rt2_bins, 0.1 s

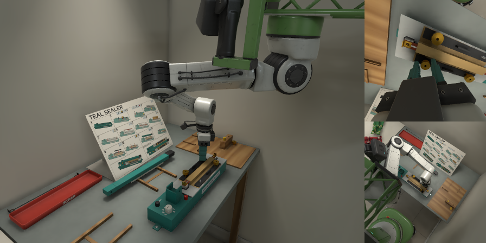R 614 -73 87, 0 0 -100, -52 85 0, 30. Base. Camera 208 762 617, 49 -79 -37, -84 -54 3

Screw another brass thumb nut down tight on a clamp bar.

0 128 128 128 128 129 168 173 128 128 128
